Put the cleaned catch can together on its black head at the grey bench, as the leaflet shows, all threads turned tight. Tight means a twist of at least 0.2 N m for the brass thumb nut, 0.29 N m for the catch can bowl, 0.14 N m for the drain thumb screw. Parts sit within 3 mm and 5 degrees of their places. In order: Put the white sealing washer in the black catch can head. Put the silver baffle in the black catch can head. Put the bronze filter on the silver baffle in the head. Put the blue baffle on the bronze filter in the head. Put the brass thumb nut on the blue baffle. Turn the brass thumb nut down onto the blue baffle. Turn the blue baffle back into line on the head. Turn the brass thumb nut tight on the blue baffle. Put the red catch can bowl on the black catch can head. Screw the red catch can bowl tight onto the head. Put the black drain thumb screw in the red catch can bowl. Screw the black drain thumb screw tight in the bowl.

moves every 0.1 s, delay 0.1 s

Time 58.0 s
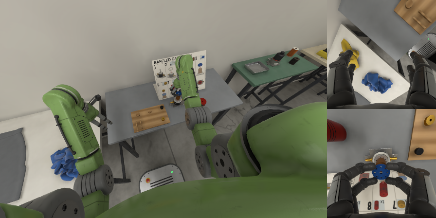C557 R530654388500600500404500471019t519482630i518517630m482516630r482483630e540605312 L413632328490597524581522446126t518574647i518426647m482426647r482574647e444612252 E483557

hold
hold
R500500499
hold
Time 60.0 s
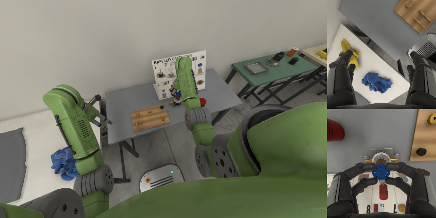C557 R529656388500600500404500471019t519481630i518517630m482515630r482483630e540606313 L413632328490597524581522446126t518574647i518426647m482426647r482574647e444612253 E483557

hold
hold
hold
hold
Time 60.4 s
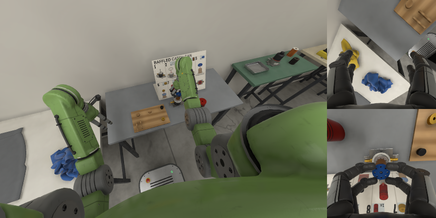C557 R530656388500600500404500471019t519481630i518517630m482515630r482483630e540606312 L413632328490597524581522446126t518574647i518426647m482426647r482574647e444612253 E483557

R500500500
hold
hold
R499500498
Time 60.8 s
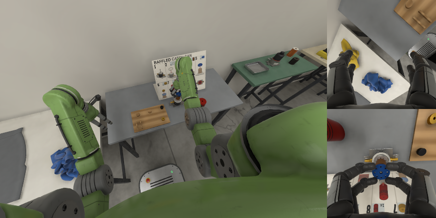C557 R529656388500600500404500471019t519481630i518517630m482515630r482483631e540606313 L413632328490597524581522446126t518574647i518426647m482426647r482574647e444612253 E483557

hold
R500500497
R501500497
R501500497
R502500497
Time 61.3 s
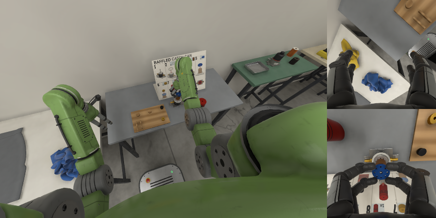C557 R529656388500600500404500470019t519481630i518517630m482515630r482483631e540606312 L413632328490597524581522446126t518574647i518426647m482426647r482574647e444612252 E483557

R502500498
hold
R501500499
R500501499
R500502498
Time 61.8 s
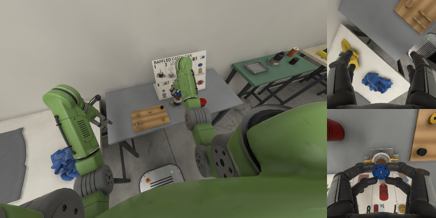C557 R530656388500600500404500471019t519481630i518517630m482515630r482483631e540606312 L413632328490597524581522446126t518574647i518426647m482426647r482574647e445612253 E483557

R500504498
R500506498
R500506498
R501504498
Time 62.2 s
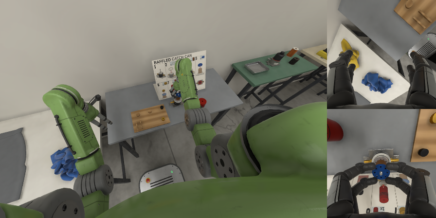C557 R530658388500600500404500471019t519481630i518517630m482515630r482483631e540607312 L413632328490597524581522446126t518574647i518426647m482426647r482574647e444612252 E483557

R501503498
hold
hold
R500499499
hold
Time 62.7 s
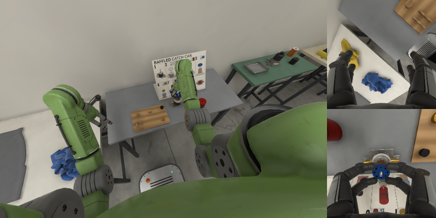C557 R530659388500600500404500471019t519481630i518517630m482515630r482483631e540608312 L413632328490597524581522446126t518574647i518426647m482426647r482574647e445612253 E483557

Rt500503498m500497498r500503499
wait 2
Rt500501499i500498500m500499499r500502500
Rt499500500i500499500m500499500r500501500
Rt500499500i500501500m500501500r500499500
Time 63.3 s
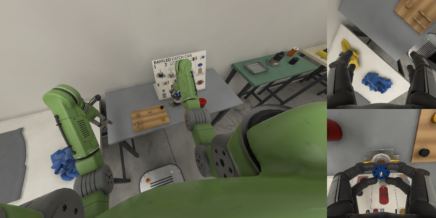C557 R529659388500600500404500471019t519482630i518517630m482515630r482483631e540608312 L413632328490597524581522446126t518574647i518426647m482426647r482574647e444612253 E483557

Rt500498500i500502500m500502500r500498500
Rt500497500i500503500m500503500r500497500
Rt500497500i500503500m500504500r500497500
Rt500496500i500505500m500506500r500495500
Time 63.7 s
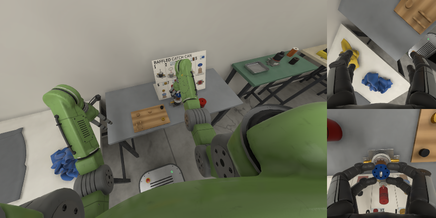C557 R529659388500600500404500471024t519479630i518519630m482517630r482481631e540608312 L413632328490597524581522446126t518574647i518426647m482426647r482574647e444612253 E483557

Rt500498500
Rm500504500
hold
R500495499t500498500i500503500m500504500r500497500
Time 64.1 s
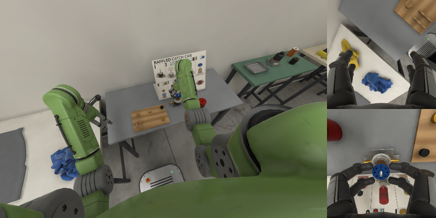C557 R529659388500600500404500471031t519476630i518523630m482523630r482477631e540608312 L413632328490597524581522446126t518574647i518426647m482426647r482574647e444612253 E483557

R500487498i500503501m500503500
R498481495501497500500
R494478489504492501500
R489481482509486501500
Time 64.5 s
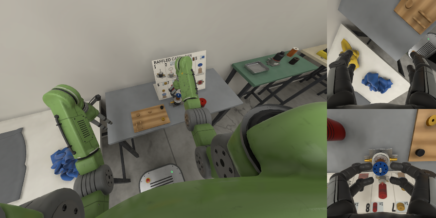C557 R529654387500600502405501468035t519475630i518526631m482526630r482474631e540606312 L413632328490597524581522446126t518574647i518426647m482426647r482574647e444612253 E483557

R484490476513482501500
R480498471516476500500
R477504467517467498500
R475509464516459495500
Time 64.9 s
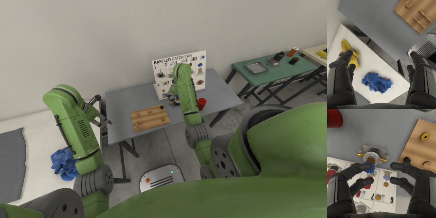C557 R522650378496598521420510441035t519475630i518526631m482526630r482474631e540612296 L413632328490597524581522446126t518574647i518426647m482426647r482574647e444612253 E483557

R474514464511453491500
R475518465505450488500
R476521466499448486500
R478524467493451486500
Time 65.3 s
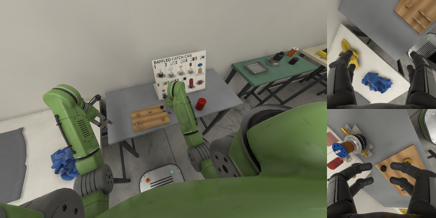C557 R510656363491595530479527406035t519475630i518526631m482526630r482474631e542619277 L413632328490597524581522446126t518574647i518426647m482426647r482574647e444612254 E483557

R480525471488458487500
R481524475486466490500
R483523481487475492500
R486521486490482495500
